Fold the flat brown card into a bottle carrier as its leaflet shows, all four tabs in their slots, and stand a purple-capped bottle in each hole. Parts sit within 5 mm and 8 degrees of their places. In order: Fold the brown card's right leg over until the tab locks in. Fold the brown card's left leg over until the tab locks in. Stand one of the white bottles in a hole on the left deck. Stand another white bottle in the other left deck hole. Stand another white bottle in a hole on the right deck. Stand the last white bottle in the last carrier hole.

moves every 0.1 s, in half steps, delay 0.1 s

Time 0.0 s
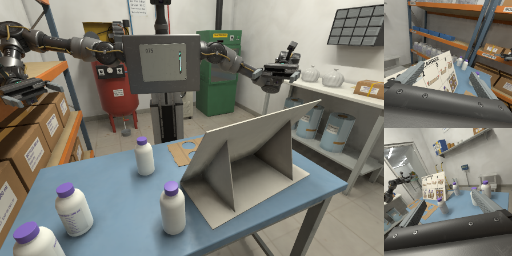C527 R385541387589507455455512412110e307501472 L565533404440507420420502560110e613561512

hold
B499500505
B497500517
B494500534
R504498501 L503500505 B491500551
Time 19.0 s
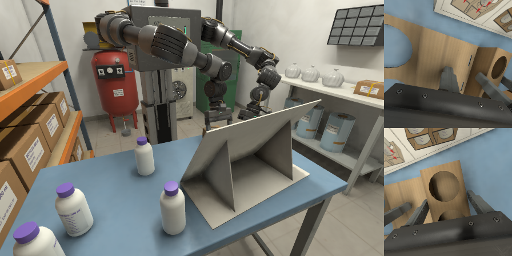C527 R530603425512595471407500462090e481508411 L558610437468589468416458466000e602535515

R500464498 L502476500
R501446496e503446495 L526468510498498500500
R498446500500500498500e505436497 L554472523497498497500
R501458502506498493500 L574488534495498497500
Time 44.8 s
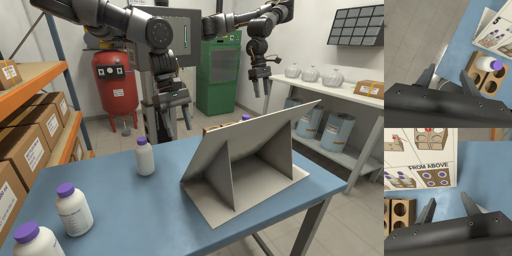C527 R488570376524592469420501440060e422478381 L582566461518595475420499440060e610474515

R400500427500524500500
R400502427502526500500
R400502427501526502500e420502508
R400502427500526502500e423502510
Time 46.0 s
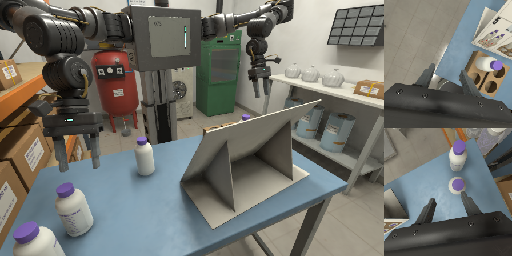C527 R431571335506593463401500485060e378482386 L582566461518595475420499440060e610474515

R472500481500508500500
R486500490
R495500495
hold
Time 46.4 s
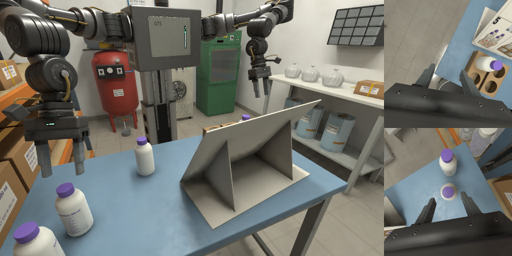C527 R426571331504593463401500489060e375483387 L582566461518595475420499440060e610474515

R500500500
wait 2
R501516494
R501534486498502500500
R502544482
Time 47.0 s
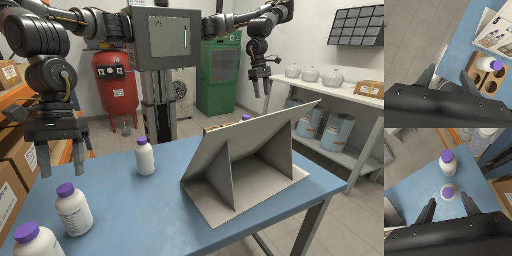C527 R426572331504593463401500489060e376484387 L582566461518595475420499440060e610474515

R502538484
R501528488
R499518494
R499508498500500502500
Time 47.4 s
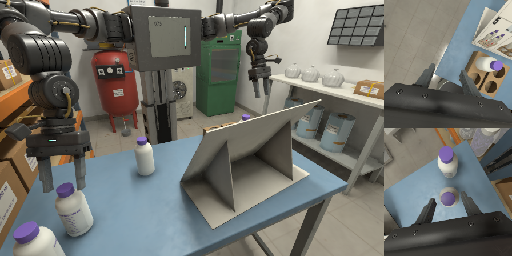C527 R426580327504593463400500490060e379488385 L582566461518595475420500440060e610474515

R500502500
hold
R502500500500500500460
R502500500500500500460
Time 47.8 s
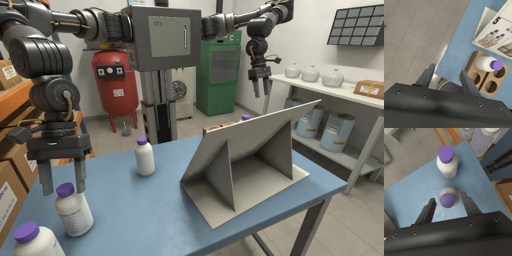C527 R426581327503593462400499490060e379488385 L582566461518595475420499440060e610474515

R500500500500500500460
R500498500500500500460e502492500
R500498500500500500466
hold
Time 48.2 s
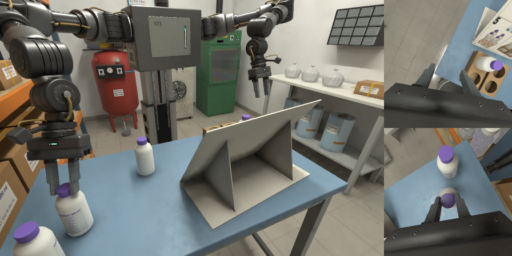C527 R426581327503593463400499490032e379488385 L582566461518595475420500440060e610474515

hold
hold
R501464502
R510428509500496500500
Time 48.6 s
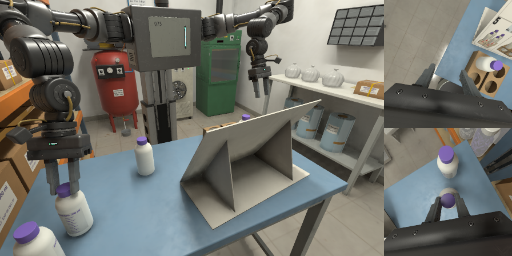C527 R426580327503593463400499490031e380487385 L582566461518595475420500440060e610474515

R532404522500492498500
R554410540500486500500
R578438554500480500500
R596466562500476500500e544470490
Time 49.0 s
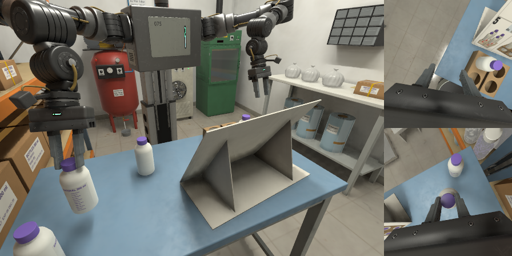C527 R433563332506592462401500484031e378480386 L582566461518595475420500440060e610474515

R605490568502474500500e555478486
R604498572502474500500e561482486
R599502577502474500500
R598500581500472500500
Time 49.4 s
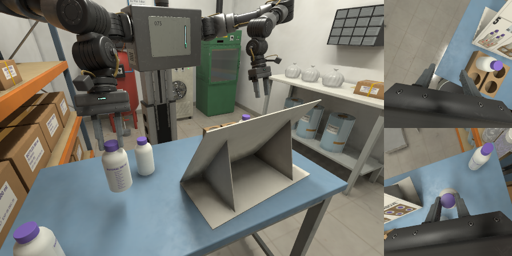C527 R455561347513593465406500465031e391475383 L582566461518595475420500440060e610474515

R597502585500472500500
R593502584500472500500
R590502587500474500500e575490495
R588502589500474498500e581490499
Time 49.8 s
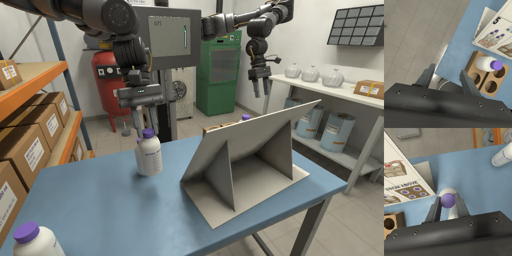C527 R474561364519593467414499448031e405474381 L582566461518595475420500440060e610474515

R587504593500474500500e582488501
R585502592500472500500e585494504
R584504594500472500500e592494510
R584502594502472500500
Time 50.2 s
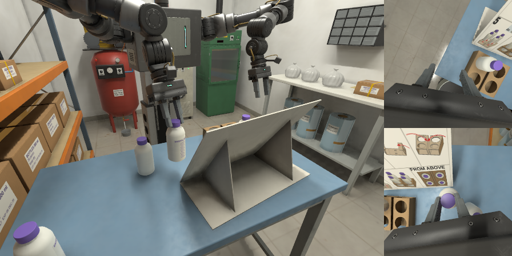C527 R489562379524592470424499435031e418473382 L582566461518595475420500440060e610474515

R584504594502474500500
R585502592500474500500
R585502592500474498500
R584502594500472498500
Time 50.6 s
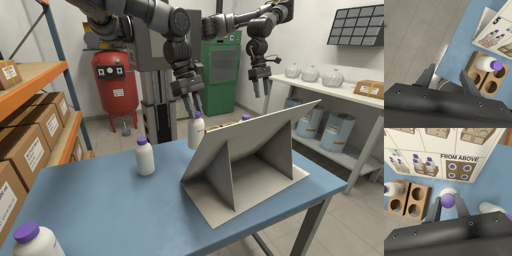C527 R505563397528593475437499423031e436472385 L582566461518595475420500440060e610474515

R584504594500472500500e594502539
R582504594500474500500e592500545
R584502594500474500500e589504548
R582502594500474500500e584506551
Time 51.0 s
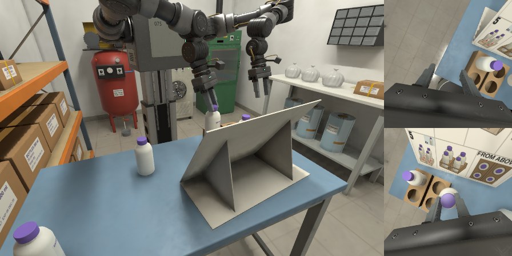C527 R522564416532593481452499413031e455473392 L582566461518595475420500440060e610474515

R584502594500472500500e583506557
R581502591500474498500e575508557
R578502588500474498500e569510557
R568502578500478498500
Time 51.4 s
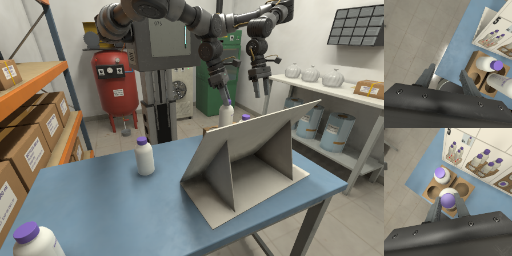C527 R538564434535593487468499405031e472474403 L582566461518595475420500440060e610474515

R553502562500482500500
R539500544500488500500
R523500526500492500500
R511500513
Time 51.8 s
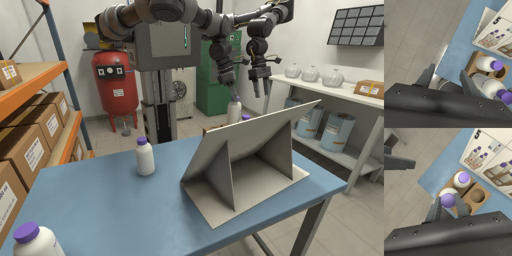C527 R549565446536593492479499402031e482476413 L582566461518595475420499440060e610474515

R503500505500498498500
hold
hold
hold
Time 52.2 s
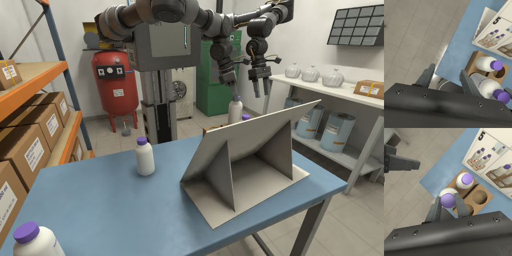C527 R549565446537593492480500402031e482476414 L582566461518595475420499440060e610474515

R500512502
R500524502502500500500
R500540502
R498548500
R500552500
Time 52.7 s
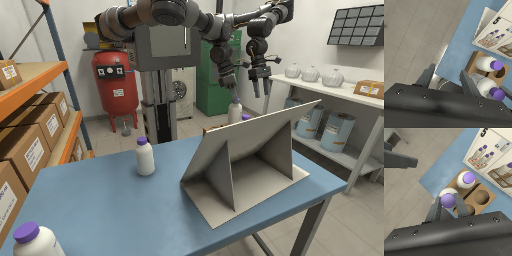C527 R549570447537593493480500402031e483482413 L582566461518595475420499440060e610474515

R498550500
R500538502
R500526502500500500529
hold
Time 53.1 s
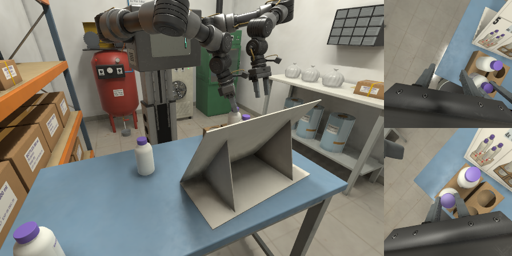C527 R549578447537593493480500402031e484487413 L582566461518595475420499440060e610474515

hold
hold
R498500500
hold
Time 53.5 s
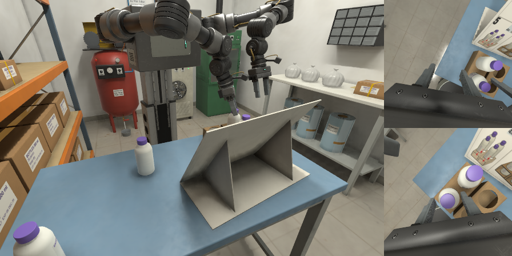C527 R549580447537593493480500402060e484488414 L582566461518595475420499440060e610474515

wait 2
R494464492500502500500
R484434480500506500500
R462430452498512500500e461438466
R437458429500518500500e446456452
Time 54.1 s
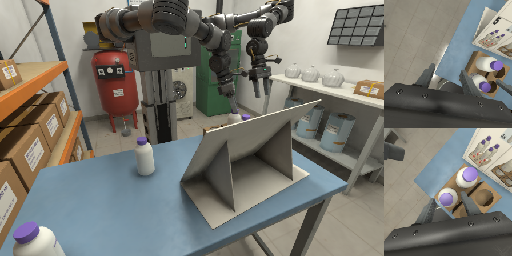C527 R547572444537593492478500402060e480481410 L582566461518595475420499440060e610474515

R421482409500522500500
R418496406500524500500
R418502404500526500500
R418502404500526500500
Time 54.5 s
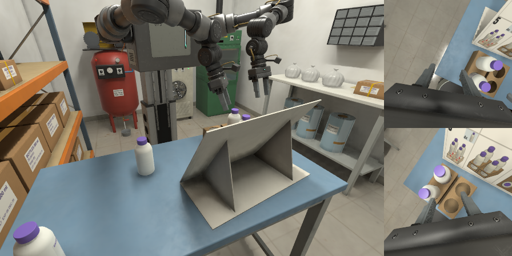C527 R532568427536592486464500407060e466477398 L582566461518595475420499440060e610474515

R418502406500524502500
R417502408500524502500
R418502406498524500500e411492458
R418502404498526500500
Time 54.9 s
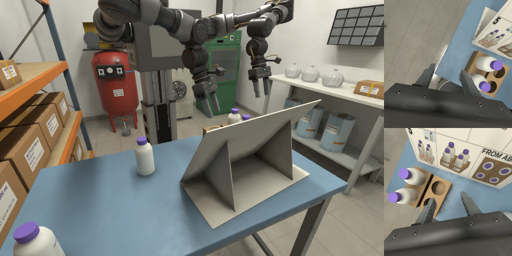C527 R518569411533593481450500413060e453477390 L582566461518595475420499440060e610474515

R418502406500524500500
R418502404500526500500
R418502406500524500500
R418502406498524500500
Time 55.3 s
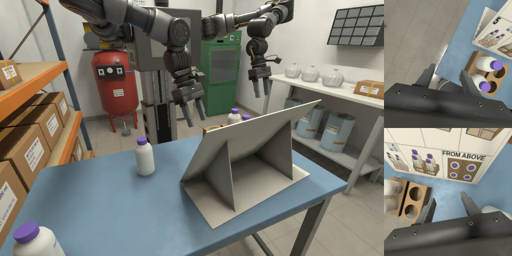C527 R500569390529592475435500424060e429478382 L582566461518595475420499440060e610474515

R418500406498524500500e413502487
R416500406498526500500e416500492
R418500406500526500500e418500497
R418502406500526500500e420506499
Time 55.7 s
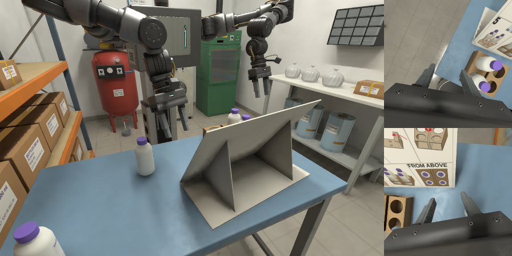C527 R484569372525592470423500436060e412478380 L582566461518595475420499440060e610474515

R418502406500524500500e425506503
R418500406498524500500
R417502408498524500500
R419502409500524500500
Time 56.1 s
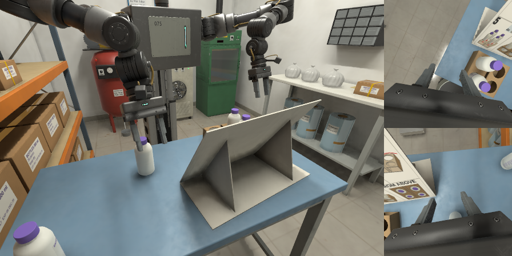C527 R468570354520592466413500450060e397480381 L582566461518595475420499440060e610474515

R417502408500524500500
R417500408498526500500
R417502408498526501500e472506506
R417502408498524501500e481506504
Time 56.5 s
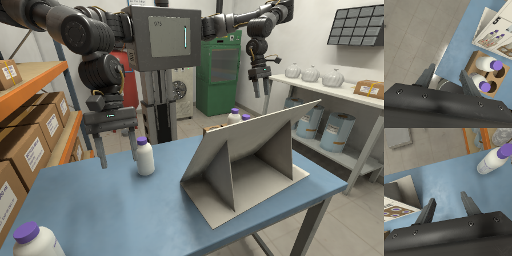C527 R452570336514592463406500465060e389482382 L582566461518595475420499440060e610474515

R418500406498524500500e487502503
R417500408498524500500e494508501
R423500416500524500500
R432502424500520500500
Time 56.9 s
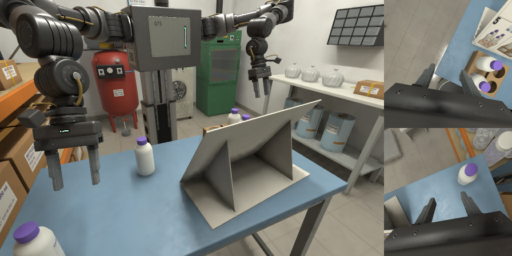C527 R435570318507592461402500481060e388483382 L582566461518595475420499440060e610474515

R446500440498516500500
R461500458498512501500
R477500476
R489500487500504500500
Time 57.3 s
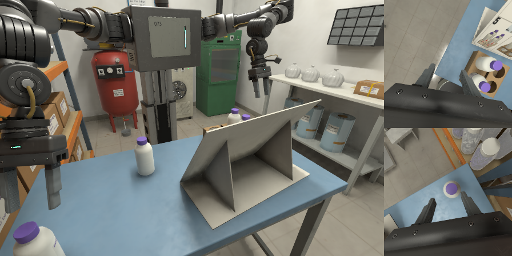C527 R426571307504592460400500490060e390485382 L582566461518595475420500440060e610474515

R495498495
R499498498
hold
hold
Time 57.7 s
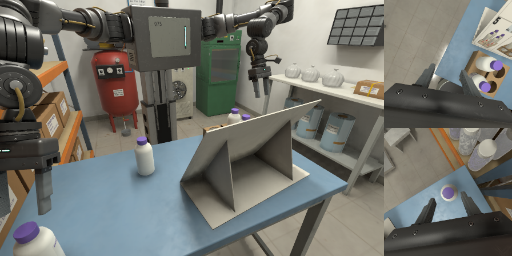C527 R424571305503592460400500492060e391486382 L582566461518595475420500440060e610474515

R499518494
R499536485498500501500
R498546481
R500540482
R501530486
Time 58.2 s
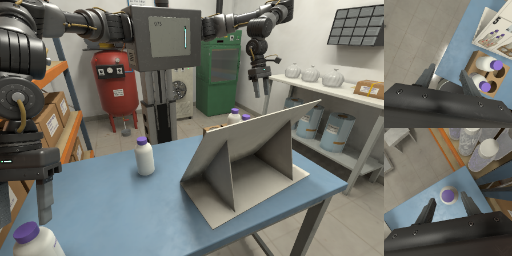C527 R424576303503591460400499492060e393490381 L582566461518595475420499440060e610474515

R500518492
R499506498
R500502500
hold
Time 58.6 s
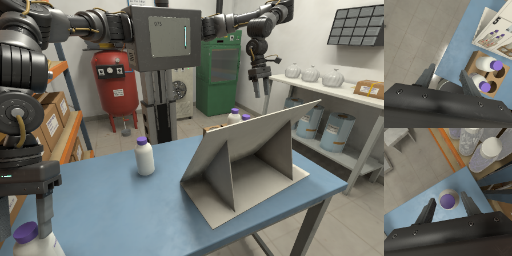C527 R424580301503591459400499492060e396493380 L582566461518595475420499440060e610474515

R500500500500500500460
R500500500500500500460
R500500500500500500460
R500500500500500500460
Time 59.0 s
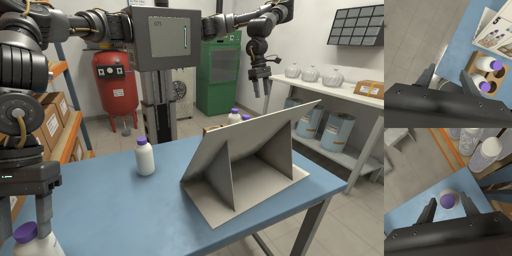C527 R424581301503591459400499492049e396493380 L582566461518595475420500440060e610474515

R500498502500500500460
R500498502500500500490
R500498500500500500490
R500500500500500500490
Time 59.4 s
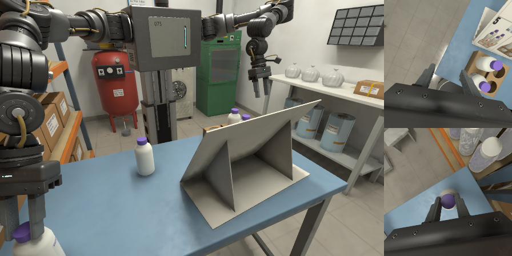C527 R424581301503591459400499492031e396493380 L582566461518595475420500440060e610474515

hold
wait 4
R503464503
R508428510500498500500
R524404528500494500500
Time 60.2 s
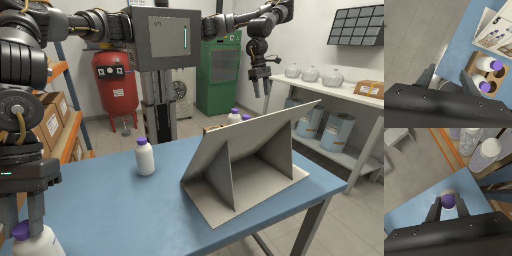C527 R425577301503591459400499492031e396492380 L582566461518595475420500440060e610474515

R541412553500488500500e468432513
R562438575500482500500e471450511
R574466588500478500500e475466510
R582490594502476500500e488484505
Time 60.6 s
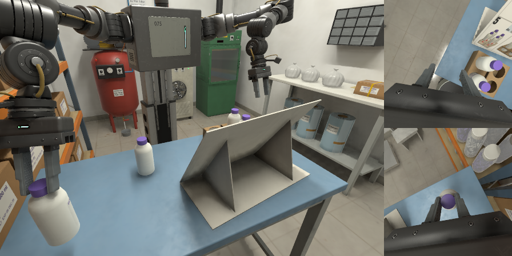C527 R433562312506591459401499483031e390480382 L582566461518595475420499440060e610474515

R582498596502476499500e500486502
R583502598502476499500e508490500
R582502598502476500500e517490498
R583502598500476500500e526492496
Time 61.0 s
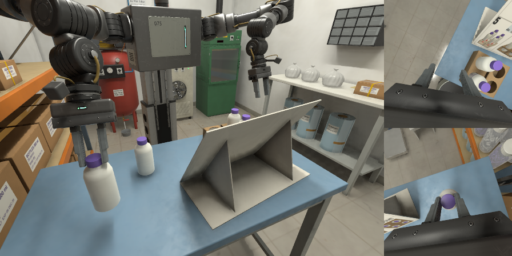C527 R451561333513591461406499466031e389477383 L582566461518595475420500440060e610474515

R583500598500474500500e536490494
R582502598502476500500e543490494
R582500598502476500500e551490494
R582502598502476500500e559492494
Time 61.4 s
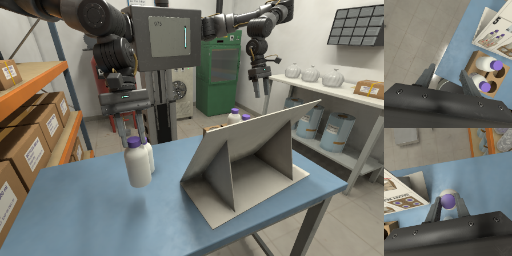C527 R465561350519591464412499453031e395475382 L582566461518595475420500440060e610474515

R582502596500476500500e565492495
R583500598500476498500e575492497
R582502596500476500500e578490500
R582502596502474500500e585492504
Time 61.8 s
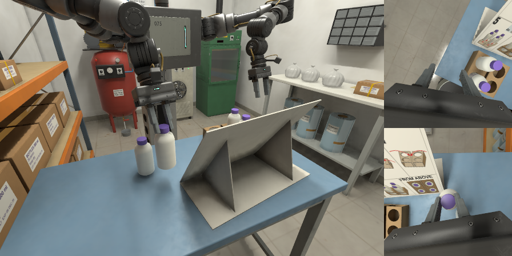C527 R483562371525591467422499437031e412473381 L582566461518595475420500440060e610474515

R584502594502474500500e589496507
R587502593500476500500e596494513
R589504591500476500500
R592504590500476500500
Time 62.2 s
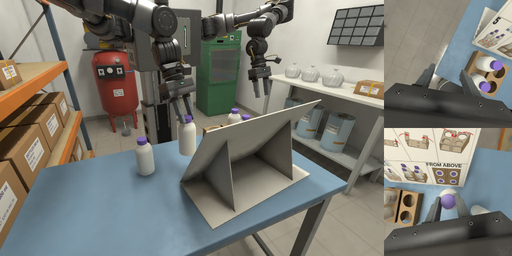C527 R500562389530591472434499425031e431472384 L582566461518595475420500440060e610474515

R593504586500476500500
R593506584500476498500
R596508580500476498500e594506537
R593508576500478498500
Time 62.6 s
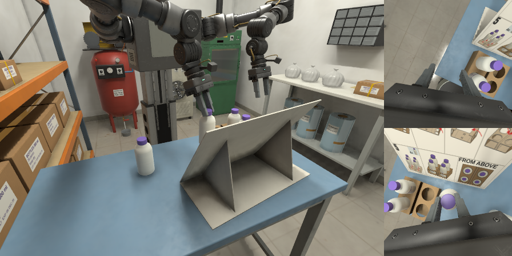C527 R516563403533591477445499417031e445473388 L582566461518595475420500440060e610474515

R589506568500478500500
R569506554500482500500
R552504539500488500500
R531502524500492498500
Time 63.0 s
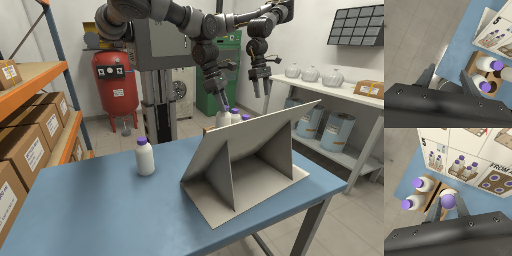C527 R533565416536591482457499410031e463475397 L582566461518595475420499440060e610474515

R516500512
R505500503
hold
hold
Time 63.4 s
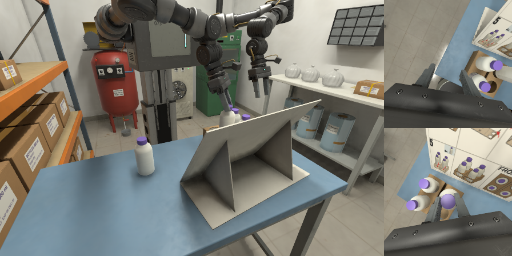C527 R535565418537591483459500409031e465476397 L582566461518595475420500440060e610474515

hold
R500510502
R500524502
R500540502
